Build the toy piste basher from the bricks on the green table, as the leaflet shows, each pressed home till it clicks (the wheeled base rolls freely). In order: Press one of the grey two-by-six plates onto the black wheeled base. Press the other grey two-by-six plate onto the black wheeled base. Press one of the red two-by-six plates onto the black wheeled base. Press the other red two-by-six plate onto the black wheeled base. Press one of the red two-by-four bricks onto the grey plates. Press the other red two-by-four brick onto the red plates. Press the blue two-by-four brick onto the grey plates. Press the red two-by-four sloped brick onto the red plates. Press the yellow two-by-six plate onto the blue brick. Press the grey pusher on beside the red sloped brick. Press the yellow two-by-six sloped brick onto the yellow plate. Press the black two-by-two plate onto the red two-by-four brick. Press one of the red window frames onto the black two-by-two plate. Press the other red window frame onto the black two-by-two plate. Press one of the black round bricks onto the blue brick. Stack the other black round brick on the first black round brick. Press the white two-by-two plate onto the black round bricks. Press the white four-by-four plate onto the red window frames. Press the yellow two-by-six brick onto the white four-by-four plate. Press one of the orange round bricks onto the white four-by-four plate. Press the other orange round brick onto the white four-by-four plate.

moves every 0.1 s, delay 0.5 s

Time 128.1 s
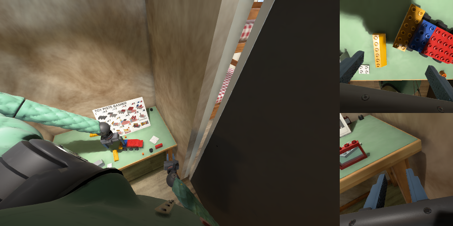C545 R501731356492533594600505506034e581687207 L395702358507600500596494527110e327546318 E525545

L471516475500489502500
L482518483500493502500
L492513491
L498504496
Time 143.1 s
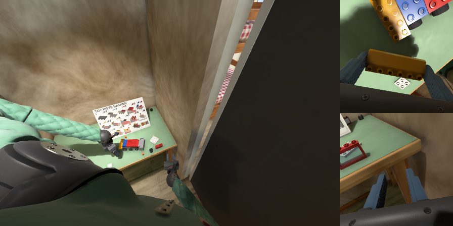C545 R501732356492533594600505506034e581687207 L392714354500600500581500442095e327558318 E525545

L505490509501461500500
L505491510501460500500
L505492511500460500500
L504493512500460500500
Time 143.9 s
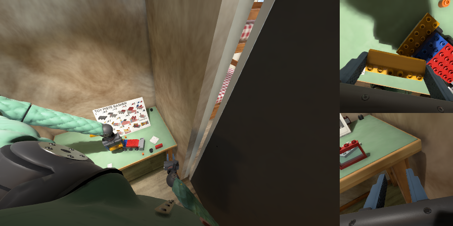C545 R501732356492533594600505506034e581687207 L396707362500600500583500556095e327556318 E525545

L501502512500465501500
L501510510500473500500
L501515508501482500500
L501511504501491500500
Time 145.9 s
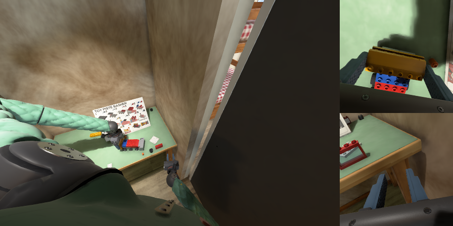C545 R501732356492533594600505506034e581687206 L398716372501600500496500600095e330567322 E525545

hold
L501499498
hold
hold
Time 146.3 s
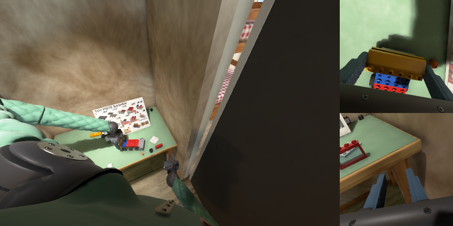C545 R501732356492533594600505506034e581687207 L398716373501600500496500600095e329567322 E525545

hold
L500499498500500500515
hold
hold
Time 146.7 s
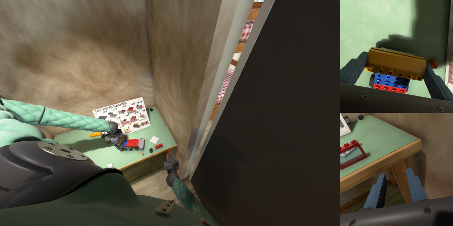C545 R501732356492533594600505506034e581687207 L398716373501600500496500600095e330568322 E525545

hold
L501497499
L501491499
L501484499
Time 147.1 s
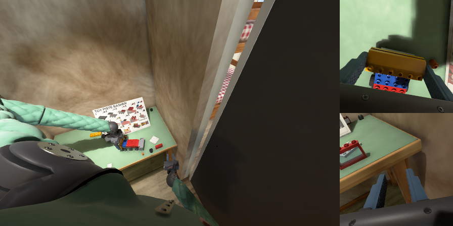C545 R501732356492533594600505506034e581687206 L398716373501600500495500600096e330568322 E525545

L500480499
L501480499500503500500
L505487499500515500500
L509496500500527500500
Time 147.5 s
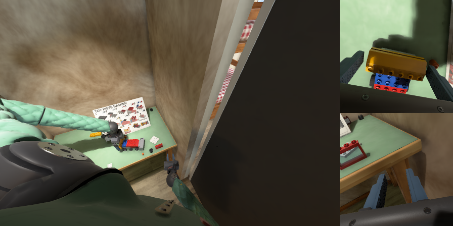C545 R501732356492533594600505506034e581687206 L398716372501600500495500600110e329567322 E525545

L512500500500534500500
L512500500500536501500
L512500499500536501500
L512500498500535501500
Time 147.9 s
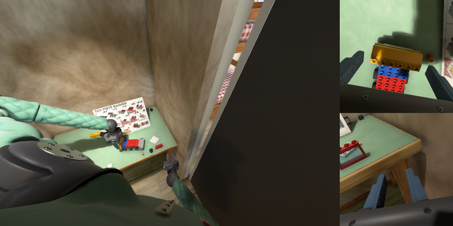C545 R501732356492533594600505506034e581687207 L399709373501600500504500600110e328562321 E525545

L511500498500536501500
L511500499500536500500
L512500499499536500500
L512500500500536501500
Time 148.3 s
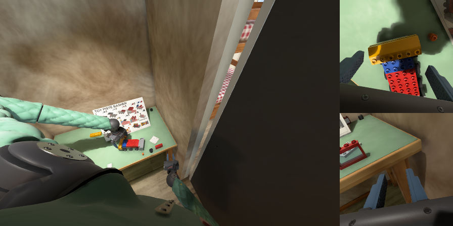C545 R501732356492533594600505506034e581687206 L403710373500600499546500589110e329565321 E525545

L512500500500536501500
L510500499500533501500
L506499499500520500500
L503499499500508500500
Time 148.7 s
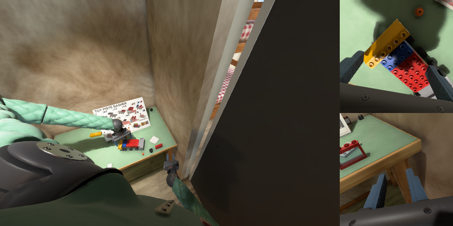C545 R501732356492533594600505506034e581687206 L408710373499600499588501548110e330569323 E525545

hold
hold
L501501499500500500500
L501505500
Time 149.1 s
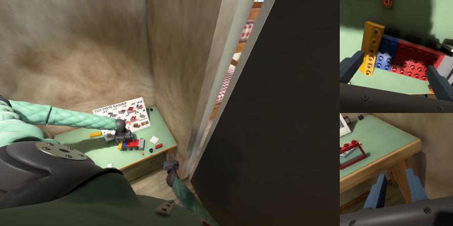C545 R501732356492533594600505506034e581687206 L412711373498600500600502506110e331573324 E525545

L501510499500500498500
L500514499501500496500
L499519498501500494500
L499527498500500493500
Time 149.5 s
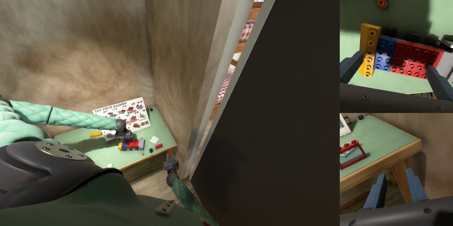C545 R501732356492533594600505506034e581687206 L412711373498600500600502505110e332573324 E525545

L499527498500500494500
L499501501500500500500
hold
R500498500
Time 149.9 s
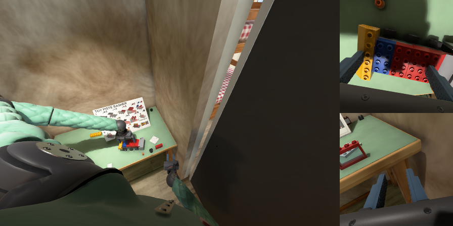C545 R500732357492533594600505506034e580688208 L412714375501600501600499505110e331574326 E525545

L501501498
hold
hold
L501500498
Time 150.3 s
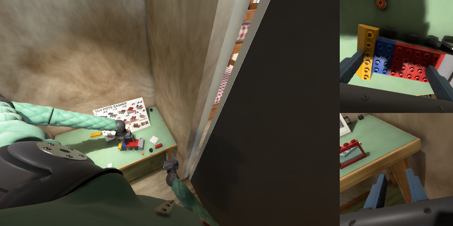C545 R500733358492533594600505506034e580687209 L411713376500600500600500505110e331574326 E525545

L500499498
L500498499
hold
L501498499500500499500
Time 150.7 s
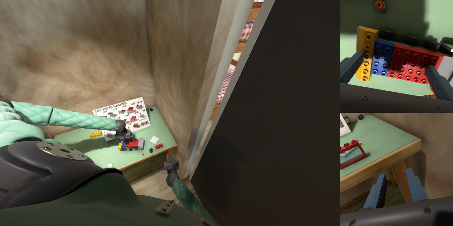C545 R501732356492533594600505506034e581688207 L412713375501600500600499505110e332574325 E525545

L501494499
L501489498
L495480495
L487472489500502500500
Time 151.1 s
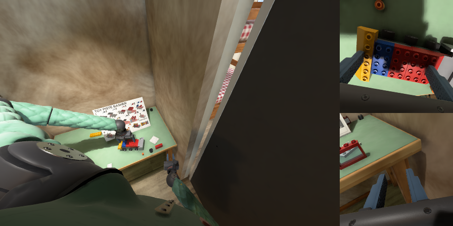C545 R501732356492533594600505506034e581687206 L412713374502600500600498505110e332573324 E525545

L472473480500507500500
L460482470500513500460
L450491464501517500460
L448497462501519500460
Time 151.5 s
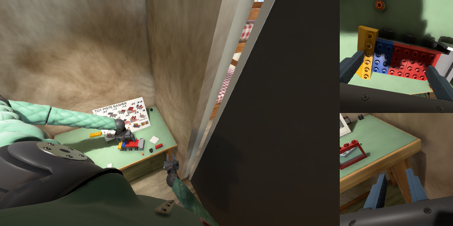C545 R501732356492533594600505506034e581687206 L412711374502600500600498505110e331572324 E525545

L449501463500518500460
L450502464500517501468
L448503463500516501500
L448503463500516500500
